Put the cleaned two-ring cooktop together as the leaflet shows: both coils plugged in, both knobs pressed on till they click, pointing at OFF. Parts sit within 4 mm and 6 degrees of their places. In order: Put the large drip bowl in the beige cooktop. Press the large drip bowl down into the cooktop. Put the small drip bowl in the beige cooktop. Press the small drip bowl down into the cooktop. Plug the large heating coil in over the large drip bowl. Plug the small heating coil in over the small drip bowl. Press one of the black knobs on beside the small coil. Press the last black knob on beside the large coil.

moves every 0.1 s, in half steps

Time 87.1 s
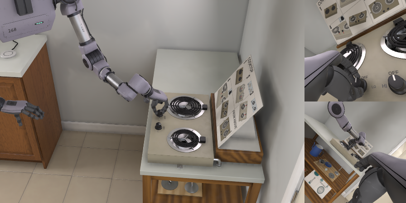C538 R361760557543590498590458514096t515488623i526605624m505606625r484606622l460602603e272717616 L511776591502600503407503464019t515472624i522438625m505439625r488457556l472459551e426727636

L500520500500500500500
L500512500
hold
Lt502476492m500512495
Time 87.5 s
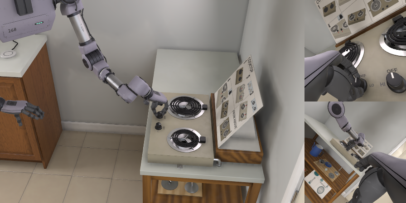C538 R361760556543590498590458514096t515488623i526605624m505606625r484606622l460602603e272717616 L511779591502600503407503464019t515472624i522438625m505439625r488457556l472459551e426727636

hold
hold
L499510502
L498518503500502500500
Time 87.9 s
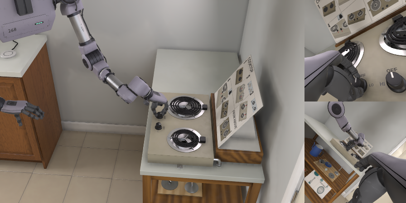C538 R361760556543590498590458514096t515488623i526605624m505606625r484606622l460602603e272717616 L511780591502600503407503464018t515472624i522438625m505439626r488457556l472459551e426727636

L495524504t502475491i499514495m500513494
L492528504t503471489i499515495m500514494
L491528506t504468487i499516494m500516492
L491524506t504466486i499516494m500517492
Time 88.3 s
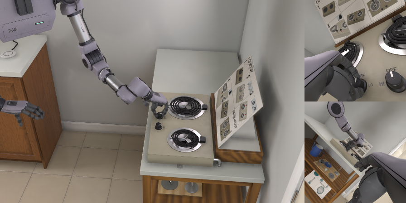C538 R361760556543590498590458514096t515488623i526605624m505606625r484606622l460602603e272717616 L511780591503600502406504465018t515472624i522439625m505440625r488457556l472459551e425727636

L495510504
L499496502
L502494501
hold
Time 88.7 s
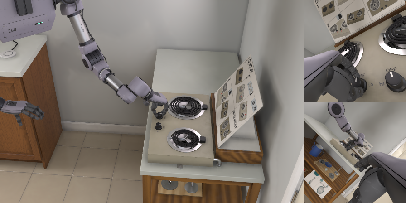C538 R361760556543590498590458514096t515488623i526605624m505606625r484606622l460602603e272717616 L511780591502600503406503465018t515472624i522438625m505439626r488457556l472459551e426727636

hold
L502496501500498500500t502474491i499513495m500513493
L502498501t501491498i500504499m500505498
L502498501500496500500t500501500i500499500m500499500
L502498501500496500500
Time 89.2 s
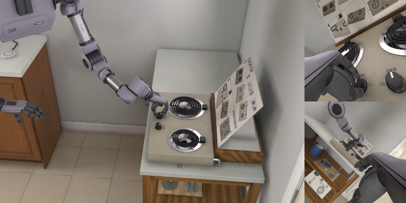C538 R361760556543590498590458514096t515488623i526605624m505606625r484606622l460602603e272717616 L511780591502600503407503463020t515474624i522438625m505439626r488457556l472459551e426727635

L500490500i500499500m500499500
L499474502500498500500
L492444501t500501500i500498500m500498500
L479418502i500498500m500497500
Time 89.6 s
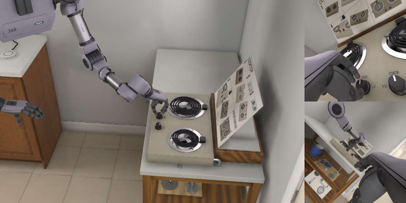C538 R361760557543590498590458514096t515488623i526605624m505606625r484606622l460602603e272717616 L511774591502600503408503462022t515474624i522436625m505438626r488457556l472459551e426727636

L450410503t500505500i501494500m500492500r500502504l500501503
L428414504t500501500i500498500m500496500r500503506l501502505
L416420505t500503500i500496500m500495500r500503507l501502506
L415420507t500501500i500498500m500498500r500501506l500502505
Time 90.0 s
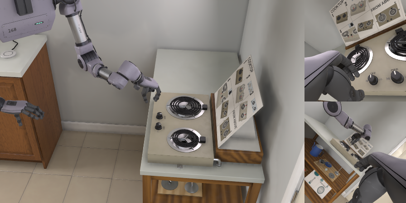C538 R361760557543590498590458514096t515488623i526605624m505606625r484606622l460602603e272717616 L498756592502600502408503462030t515477624i522432626m505432626r489460561l473462556e418729637

L418424507t500504500i501495500m500495500r500500504
L431436506t500507500i501493500m500493500r500500503l500500502
L458462503t500510500i501490500m500490500l500500501
L484486501t500511500i501489500m500489500
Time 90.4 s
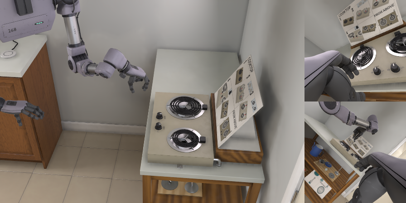C538 R361760556543590498590458514096t515488623i526605624m505606625r484606622l460602603e272717616 L484743593502600502408503462045t515484624i523424626m505424626r489460566l473462559e407730633

Lt500511500i501489500m500489500
Lt500511500i501489500m500489500
Lt500511500i501489500m500489500
Lt500512500i501489500m500489500
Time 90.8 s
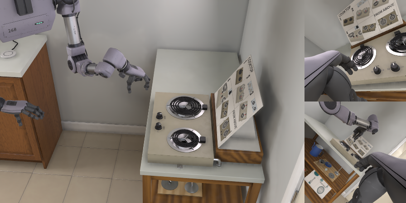C538 R361760557543590498590458514096t515488623i526605624m505606625r484606622l460602603e272717616 L484742593502600503408503462072t515497624i524410626m505410626r489460566l473462559e407730633

Lt500512499i501491500m500489499
Lt500511498i501490499m500489499
Li501492499m500491500
Lt500504499m500494500
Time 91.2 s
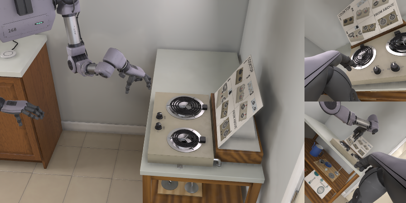C538 R361760557543590498590458514096t515488623i526605624m505606625r484606622l460602603e272717616 L484742593502600503408503462096t515511623i526397625m505396625r489460566l473462559e407730633

Li500498499
hold
hold
hold
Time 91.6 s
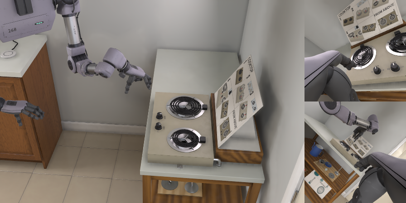C538 R361760557543590498590458514096t515488623i526605624m505606625r484606622l460602603e272717616 L484742593502600503408503462096t515512623i526399626m505394625r489460566l473462559e407730633

hold
hold
hold
hold
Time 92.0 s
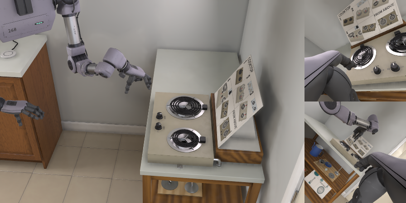C538 R361760557543590498590458514096t515488623i526605624m505606625r484606622l460602603e272717616 L484742593502600503408503462096t515512623i525399626m505394625r489460566l473462559e407730633

hold
hold
hold
hold
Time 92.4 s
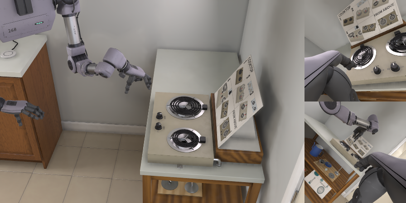C538 R361760557543590498590458514096t515488623i526605624m505606625r484606622l460602603e272717616 L484742593502600503408503462096t515512623i525399626m505394625r489460566l473462559e407730633

done
